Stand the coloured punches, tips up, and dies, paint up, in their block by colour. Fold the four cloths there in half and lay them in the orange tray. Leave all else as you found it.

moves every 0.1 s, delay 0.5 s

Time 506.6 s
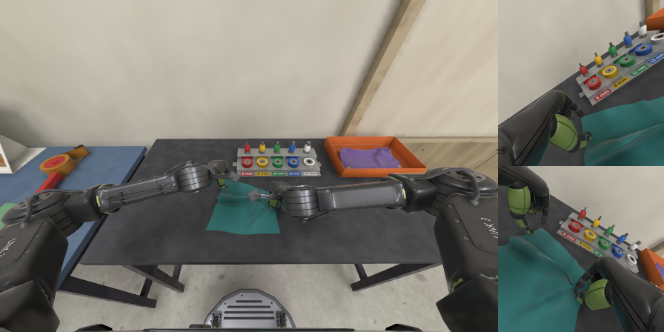C546 R520631322485599500506500600000t516540623i518555624m507545562r490543556l478542551e601572292 L476628344516598512493514401019t515477624i515429625m506456575r490460566l479461560e395583286 E500546

L499505487496501500500
L499507492497501501500
L500507495
L501504497
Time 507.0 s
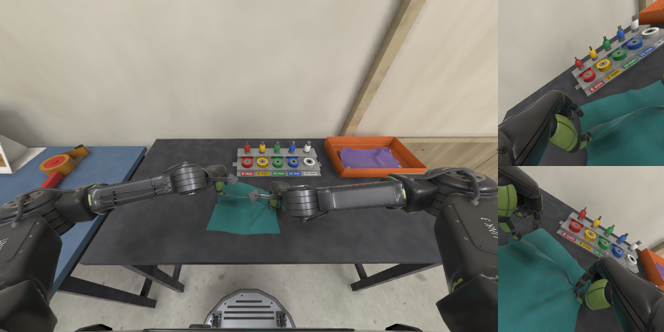C546 R520631322485599500506501600000t516540623i518555624m507545562r490543556l478542551e601572292 L475628336515599503491504400020t515477624i515429625m506456575r490460566l479461560e394582285 E500546

R501499498
hold
hold
hold
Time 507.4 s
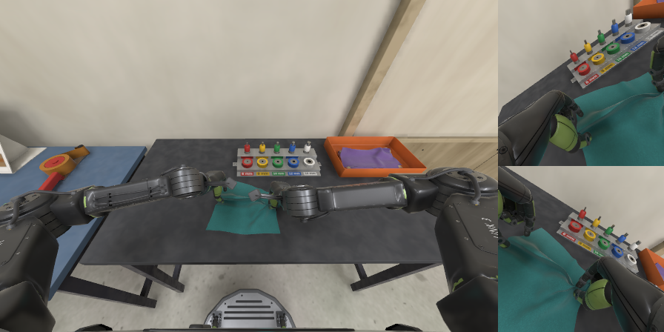C546 R520631322485599500506501600000t516540623i518555624m507545562r490543556l478542551e601572292 L475631332514599498490499401020t515477624i515429625m506456575r490460566l479461560e393583284 E500546

hold
L500503499
L500507498
L501508498
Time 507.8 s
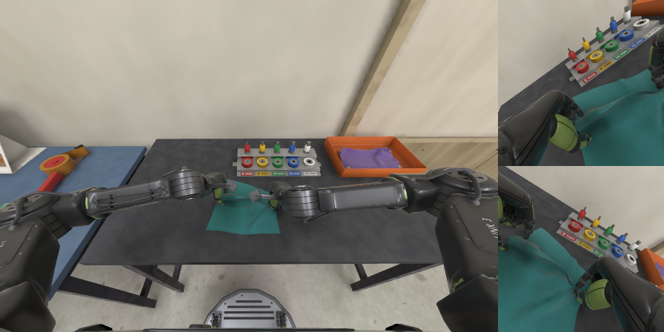C546 R520631322485599500506500600000t516540623i518555624m507545562r490543556l478542551e602572292 L475631331514599497490499401020t515477624i515429625m506456575r490460566l479461560e393583284 E500546

L501507499
L500506498
L500504498
L500502499
L500502499
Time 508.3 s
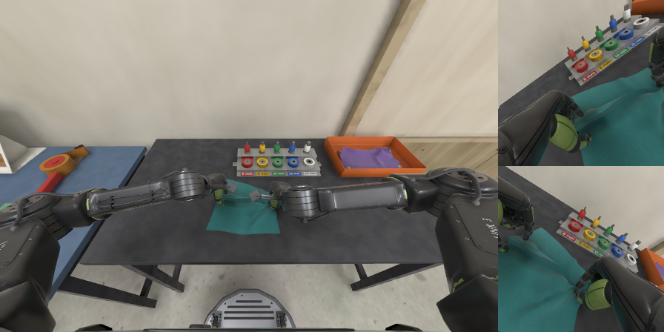C546 R520631322485599500506501600000t516540623i518555624m507545562r490543556l478542551e602572292 L475634331514599497490499401020t515477624i515429625m506456575r490460566l479461560e393584283 E500546

hold
hold
Li499500500
hold
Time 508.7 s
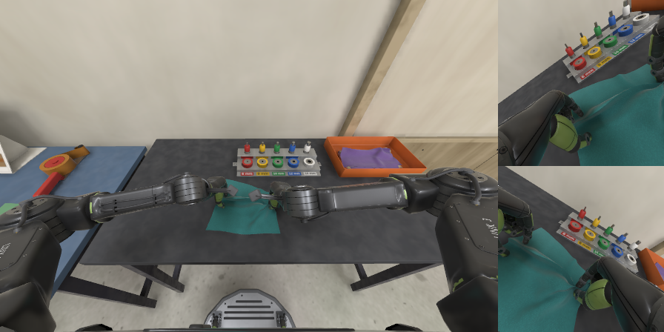C546 R520631322485599500506501600000t516540623i518555624m507545562r490543556l478542551e602572292 L475636331514599497490499401020t515477624i515429625m506456575r490460566l479461560e393585283 E500546

hold
L500501499501499500500
hold
L500501499501500500500
L500501499
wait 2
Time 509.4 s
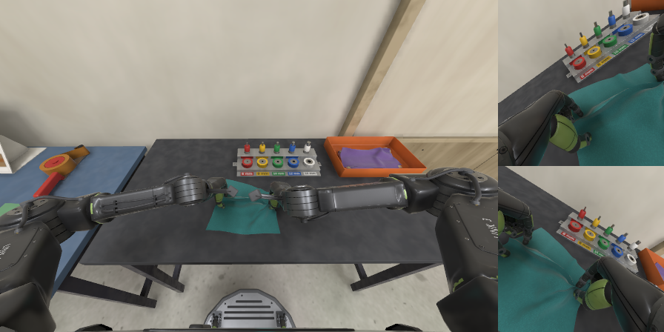C546 R520631322485599500506501600000t516540623i518555624m507545562r490543556l478542551e601572292 L475637331514599498490499401020t515477624i515429625m506456575r490460566l479461560e393586283 E500546

Lt500495500i500505500
L500501500
Li500505500
L500501501t500499500i500506500
hold
L500501501i501506500
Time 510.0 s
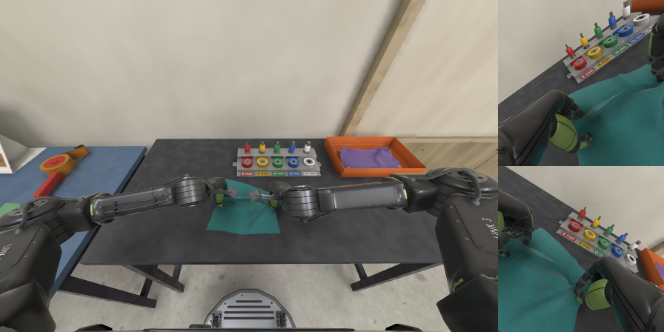C546 R520631322485599500506501600000t516540623i518555624m507545562r490543556l478542551e602572292 L475637331514599499490500400020t515478624i515429625m506456575r490460566l479461560e393586283 E500546

L500501501i501506500
Li501506500
L500501501500500500500i500506500
Li500507500
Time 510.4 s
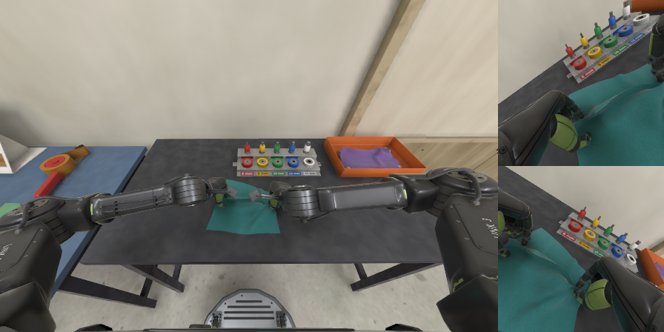C546 R520631322485599500506500600000t516540623i518555624m507545562r490543556l478542551e602572292 L475637331514599499490500400017t515478625i515435626m506456575r490460566l479461560e393586283 E500546

L500502501i501507499
L500502500i501508499
Li501507498
L500501500
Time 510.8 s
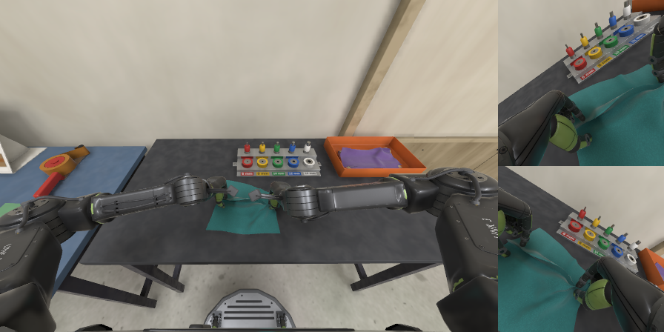C546 R520631322485599500506500600000t516540623i518555624m507545562r490543556l478542551e602572292 L475636332515599499490500400016t515479625i516441626m506456575r490460566l479461560e394586283 E500546

L500501501
Lt501495500i500498501
L500501501t501490498i501502499m500500499r500500499l500500499
Lt501485497i501507497m500500497r500500497l500500497
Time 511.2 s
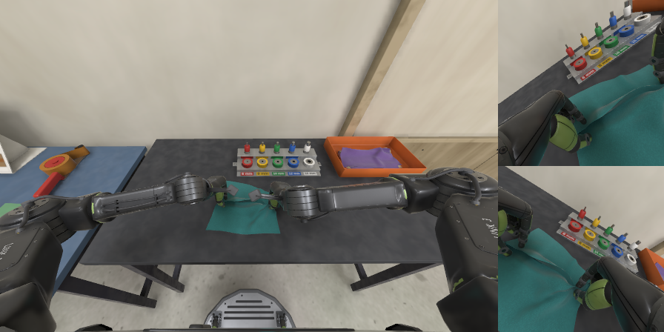C546 R520631322485599500506500600000t516540623i518555624m507545562r490543556l478542551e602572292 L475637332515599498490500400010t515478625i517449625m506456575r490460566l479461560e394586283 E500546

Lt501484497i501509497l501500497
Lm500500497r500500497
Lm500500497r500500497l501499497
Lt500491498i501505498m500500497
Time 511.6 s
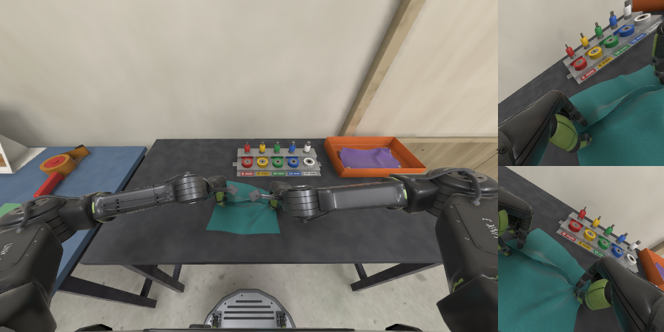C546 R520631322485599500506500600000t516540623i518555624m507545562r490543556l478542551e602572292 L475637333514599498490500401010t515479625i517451625m506456575r490460566l479461560e394586283 E500546

Lm500500497r500500497
Lt501490498i501506497m500500497r500500497l500500498
Lm500500497l500500498
Li501505498m500500497r500499498l500500498
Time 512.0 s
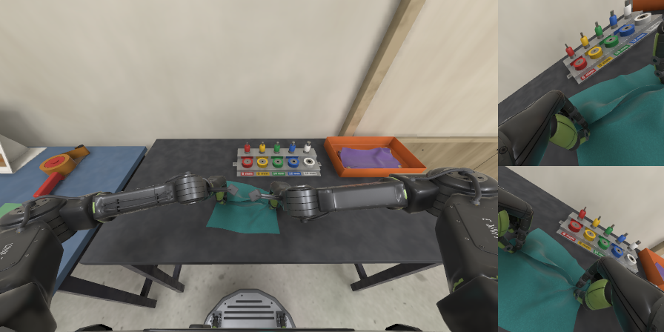C546 R520631322485599500506501600000t516540623i518555624m507545562r490543556l478542551e602572292 L475637333514599498490500400000t515469623i518457623m506456571r490460562l479461557e394586283 E500546

Lm500500497r500499498l500499498
L500500500m500500497
L500499500t501490498m500499498r499499499
L500497500l500499499
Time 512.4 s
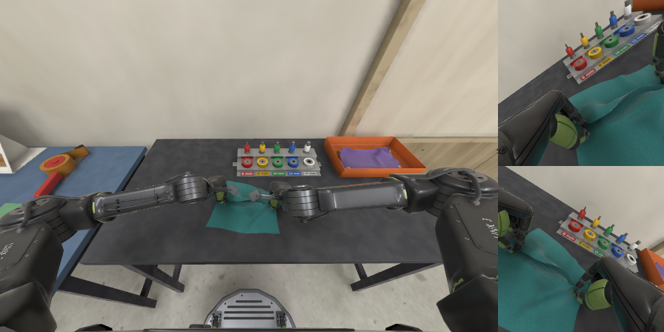C546 R520631322485599500506500600000t516540623i518555624m507545562r490543556l478542551e602572292 L475637333515599498490500400000t515469624i518458622m506456567r490460559l479460554e394586283 E500546

L500496500r499498499
L500494499t501490497
R500499499 L500493499
L500492499e500493503
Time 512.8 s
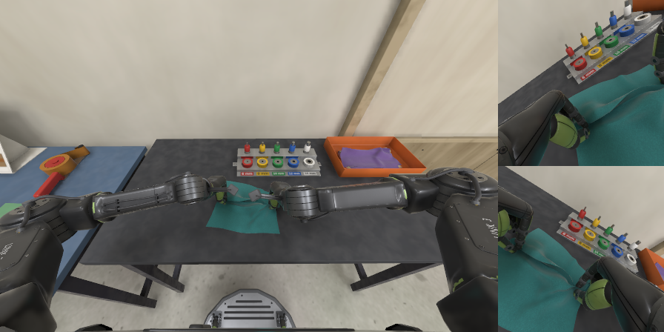C546 R520631322485599500506500600000t516540623i518555624m507545562r490543556l478542551e602572292 L475637333514599498490500400000t515468624i519458622m506456563r491459557l479459551e394586283 E500546

L500492499
L500493499
L500494499
Li500503499
